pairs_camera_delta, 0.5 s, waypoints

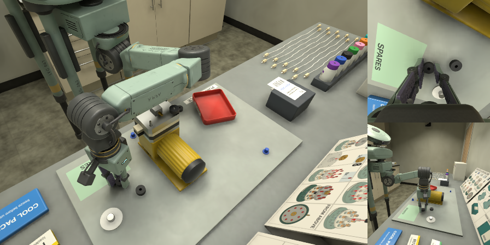R -172 153 587, -2 67 74, 90 34 -28, 23. Base. Camera 574, 2 -67 -74

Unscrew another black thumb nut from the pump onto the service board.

position x=+1 y=+1 z=+2 rotation rx=+0.0 ry=+0.6 rz=+0.5 grip=+13 | base forward=+0 left=+0 turn_left=+0.0
